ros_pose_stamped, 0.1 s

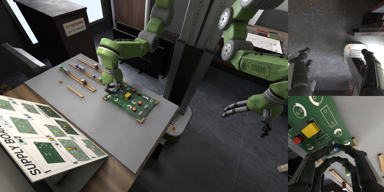R 520 -211 56, -9 -15 -98, 87 -50 0, 6, tips 19 -10 146, 18 12 146, -18 5 145, -18 -5 145. L 370 379 117, 0 0 -100, 0 -100 0, 126, tips 18 74 147, 18 -74 147, -18 -74 147, -18 74 147. Base. Camera 844 175 579, -56 -33 -76, -57 82 5
right_pose: {position: {x: 0.5199, y: -0.2110, z: 0.0564}, orientation: {x: 0.862, y: 0.500, z: -0.075, w: 0.043}}
right_gripper: {position: 0.0059}
right_thumb: {thumb_x: 0.0185, thumb_y: -0.0102, thumb_z: 0.1461}
right_index: {index_x: 0.0184, index_y: 0.0117, index_z: 0.1462}
right_middle: {middle_x: -0.0184, middle_y: 0.0051, middle_z: 0.1450}
right_ring: {ring_x: -0.0184, ring_y: -0.0047, ring_z: 0.1450}
left_pose: {position: {x: 0.3702, y: 0.3790, z: 0.1172}, orientation: {x: -1.000, y: 0.000, z: 0.001, w: 0.000}}
left_gripper: {position: 0.1261}
left_thumb: {thumb_x: 0.0184, thumb_y: 0.0740, thumb_z: 0.1466}
left_index: {index_x: 0.0184, index_y: -0.0741, index_z: 0.1465}
left_middle: {middle_x: -0.0184, middle_y: -0.0741, middle_z: 0.1465}
left_ring: {ring_x: -0.0184, ring_y: 0.0741, ring_z: 0.1465}
base: {forward: 0.0000, left: 0.0000, turn_left: 0.000}

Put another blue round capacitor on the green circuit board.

right_pose: {position: {x: 0.5201, y: -0.2094, z: 0.0541}, orientation: {x: 0.866, y: 0.493, z: -0.076, w: 0.043}}
right_gripper: {position: 0.0000}
right_thumb: {thumb_x: 0.0185, thumb_y: 0.0114, thumb_z: 0.1343}
right_index: {index_x: 0.0184, index_y: -0.0192, index_z: 0.1283}
right_middle: {middle_x: -0.0184, middle_y: -0.0227, middle_z: 0.1272}
right_ring: {ring_x: -0.0184, ring_y: 0.0231, ring_z: 0.1271}
left_pose: {position: {x: 0.3703, y: 0.3790, z: 0.1173}, orientation: {x: -1.000, y: 0.000, z: 0.001, w: 0.001}}
base: {forward: 0.0000, left: 0.0001, turn_left: 0.000}
